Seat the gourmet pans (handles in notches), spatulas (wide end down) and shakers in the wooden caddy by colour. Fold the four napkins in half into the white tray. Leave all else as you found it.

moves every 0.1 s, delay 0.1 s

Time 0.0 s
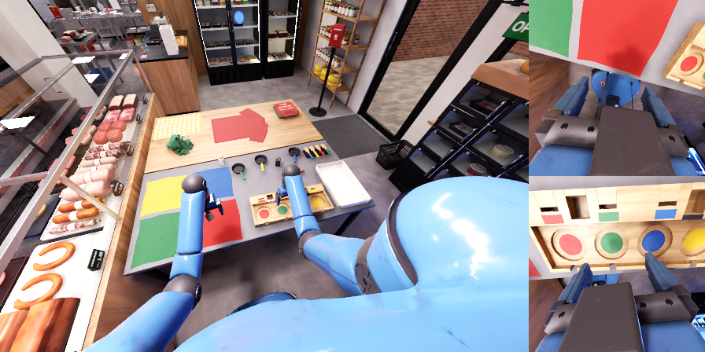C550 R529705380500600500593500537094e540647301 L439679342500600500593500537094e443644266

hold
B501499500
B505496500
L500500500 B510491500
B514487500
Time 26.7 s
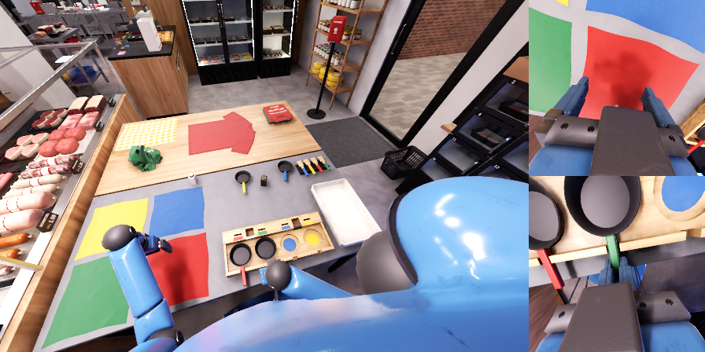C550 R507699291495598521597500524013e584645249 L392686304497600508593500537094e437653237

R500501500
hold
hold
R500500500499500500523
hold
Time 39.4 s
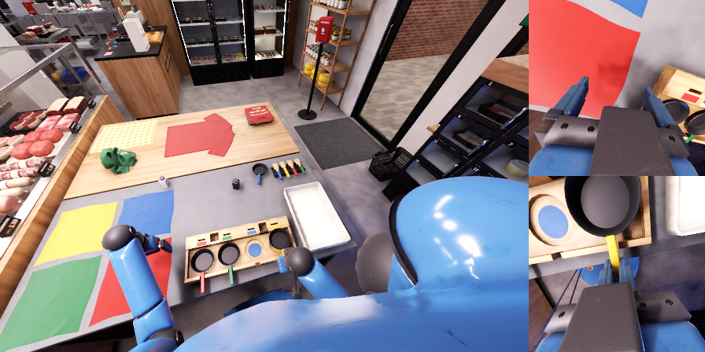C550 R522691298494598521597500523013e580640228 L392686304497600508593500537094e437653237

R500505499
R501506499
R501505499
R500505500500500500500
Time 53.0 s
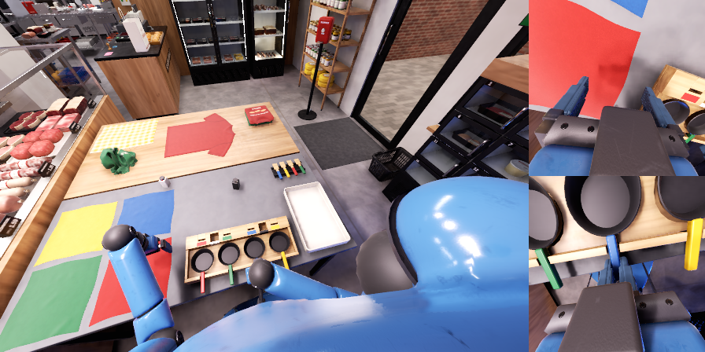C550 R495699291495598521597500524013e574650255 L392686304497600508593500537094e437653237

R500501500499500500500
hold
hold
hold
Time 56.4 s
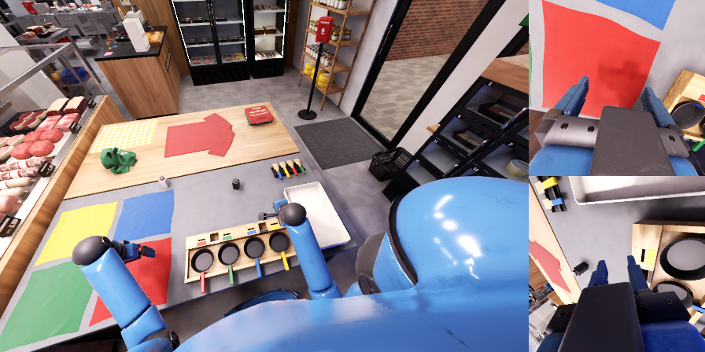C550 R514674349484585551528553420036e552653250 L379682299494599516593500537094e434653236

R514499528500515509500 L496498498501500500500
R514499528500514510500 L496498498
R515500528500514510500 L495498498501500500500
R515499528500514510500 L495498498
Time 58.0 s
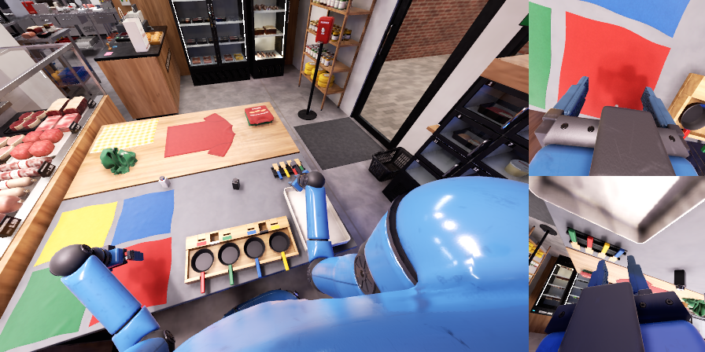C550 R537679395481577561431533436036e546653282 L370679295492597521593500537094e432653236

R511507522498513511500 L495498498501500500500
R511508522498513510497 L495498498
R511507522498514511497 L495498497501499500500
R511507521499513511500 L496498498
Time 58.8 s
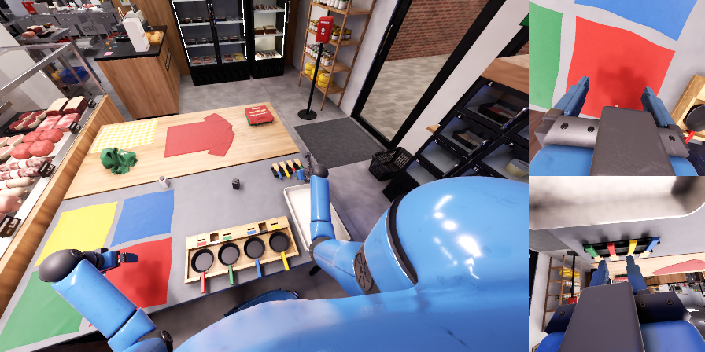C550 R546685414480574564406503467033e549649297 L366678293490597524593500537094e430653236

R502501503
hold
hold
hold
R500502502
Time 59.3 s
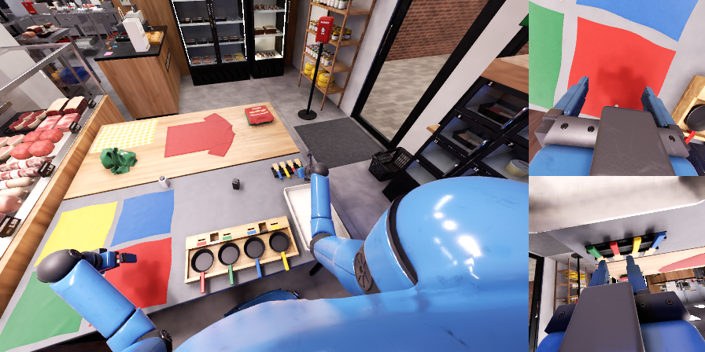C550 R547686416481574564404500471033e550648299 L365678293490597524593500537094e430653236

R499505505
R498508510
R497511512
R497512512
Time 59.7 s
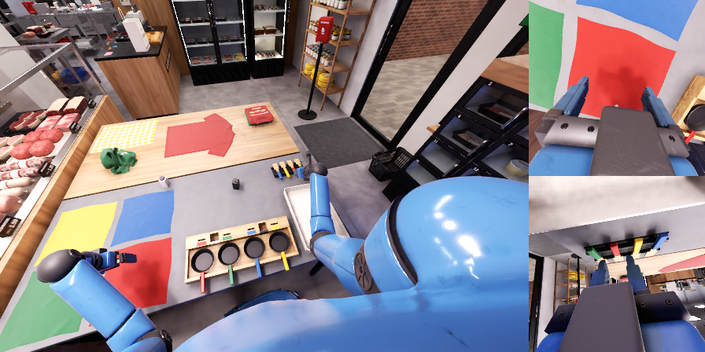C550 R547689419481574564404500471033e550646303 L365678293490597524593500537094e430653236

R498512512
R498514511500501500500
R498514510500501500497
R498514507
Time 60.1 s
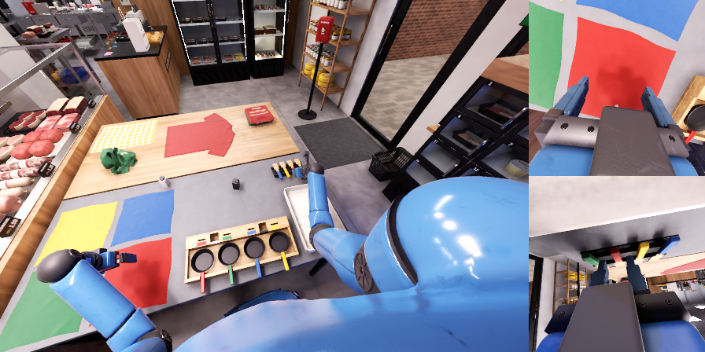C550 R546694424481574564404500472033e550644307 L365678293490597524593500537094e430653236

R499512506
R499509503
R499505502
R500502501
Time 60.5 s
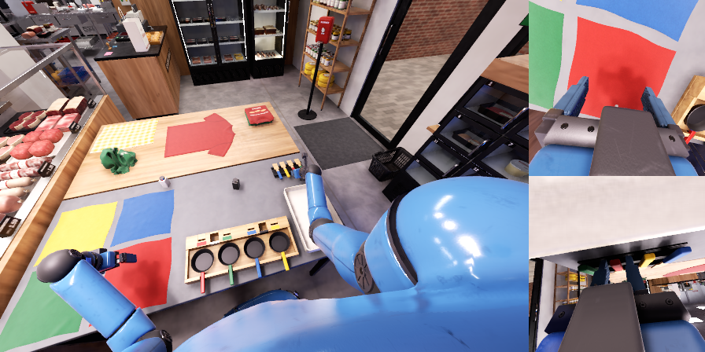C550 R545699426481574564404500472030e550642310 L365678293490597524593500537094e430653236

hold
hold
hold
R500500500500500500470
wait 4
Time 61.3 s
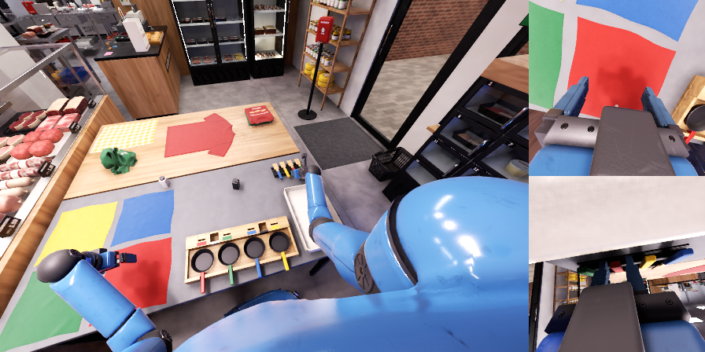C550 R545700427481574564404500472030e550642311 L365678293490597524593500537094e430653236

hold
hold
hold
R500492497501500499500
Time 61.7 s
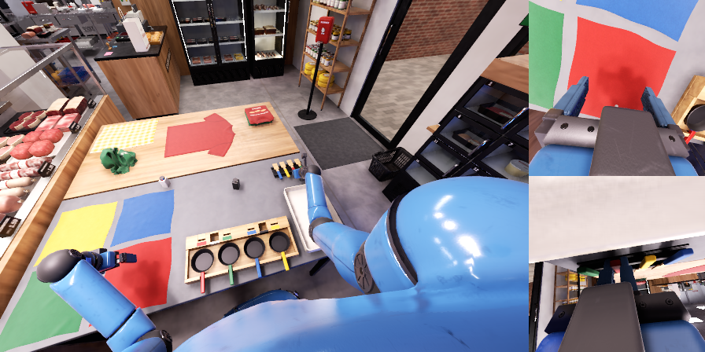C550 R545700427481574564404500472015e550642311 L365678293490597524593500537094e430653236

R499483494501499499500
R496474491501497498500
R493469487501495496500
R488471484502493493500
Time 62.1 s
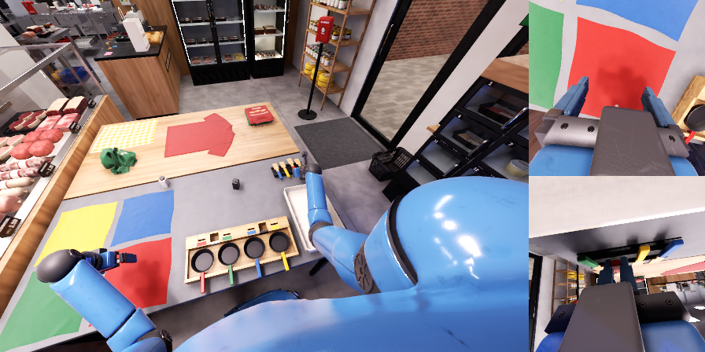C550 R544693424481574565405502470015e549644307 L365678293490597524593500537094e430653236

R484476482503490491500
R481480480504488490500
R479482480504488489500
R478482480504488489500
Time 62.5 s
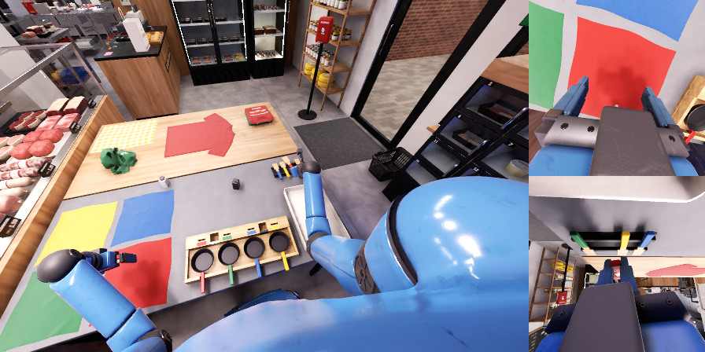C550 R538682416482573565411516457015e547648298 L365678293490597524593500537094e430653236

R478482480504487489500
R478483479504487489500
R479483479504487489500
R479484480504488489500
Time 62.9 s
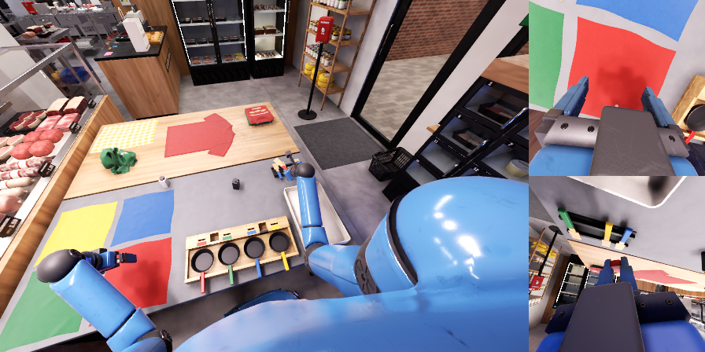C550 R528675407482572567425533443015e544651291 L365678293490597524593500537094e430653236

R479486481504488489500
R480488482503488488500
R482489483503488488500
R482491482504488489500
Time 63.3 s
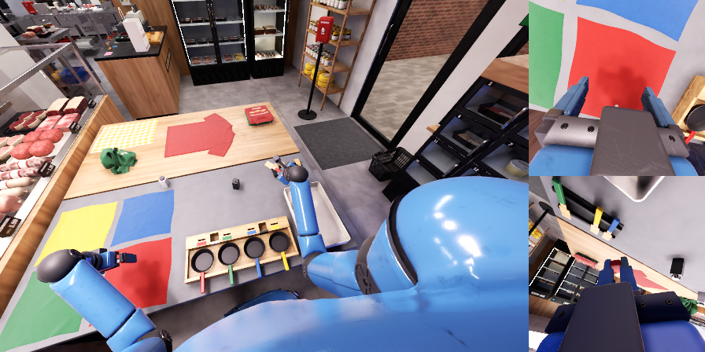C550 R519668399482572568444549433015e542652285 L365678293490597524593500537094e430653236

R482493483504488489500
R482493483503487488500
R483493483503488488500
R483492483504488488500
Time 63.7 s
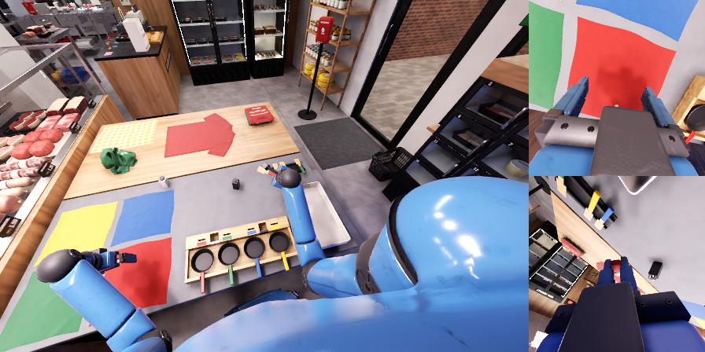C550 R511665391482571568467561428015e541653280 L365678293490597524593500537094e430653236

R482492483504488488500
R482493483504488489500
R482493483504488489500
R482493483503488488500
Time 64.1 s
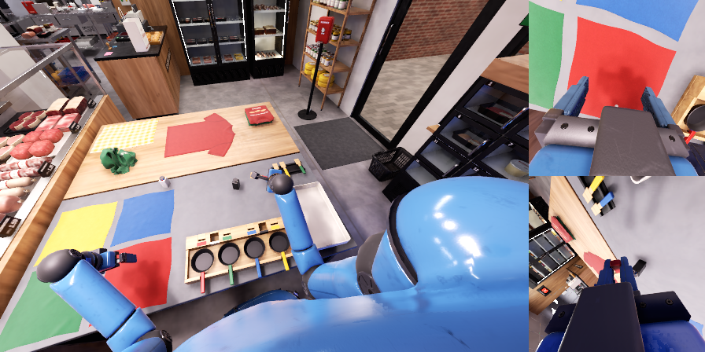C550 R503661383482570569492569428015e541654275 L365678293490597524593500537094e430653236

R482492483503488488500
R482492484504488488500
R482493483504488488500
R482493483503488488500
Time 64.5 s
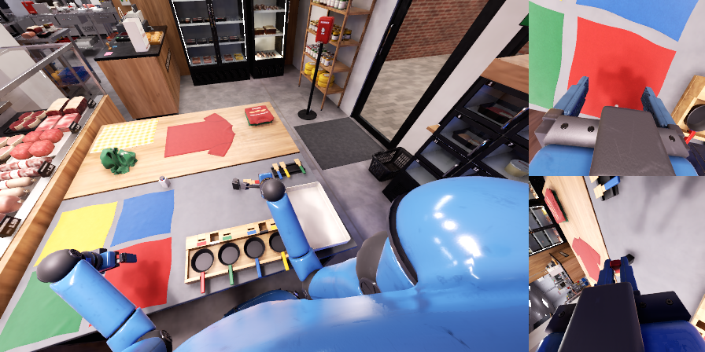C550 R496658376483569570518572433015e541654273 L365678293490597524593500537094e430653236

R483493483503488489500
R483493483504488489500
R482494483504488488500
R481496482503488488500
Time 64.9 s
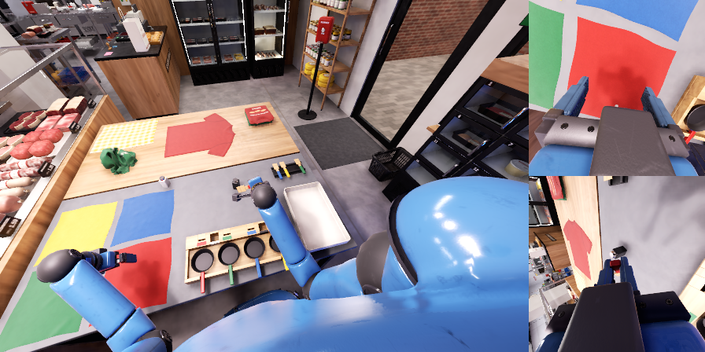C550 R488655368482568571542570443015e541654271 L365678293490597524593500537094e430653236

R481498482503488488500
R481500482503488488500
R481501482503488488500
R481502482503488488500
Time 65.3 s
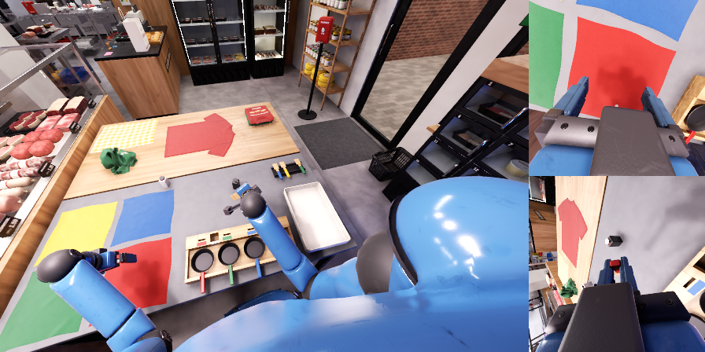C550 R480654360482568571564563457015e540654270 L365678293490597524593500537094e430653236

R481502482503489488500
R481502481504489488500
R481502481504488488500
R481502482503488488500
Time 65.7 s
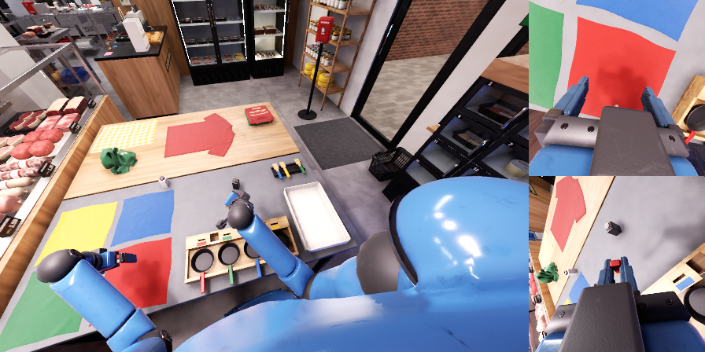C550 R471655352482567572581551473015e539654269 L365678293490597524593500537094e430653236

R480501482503488488500
R481502481503488487500
R481502481503488487500
R480501482503489488500
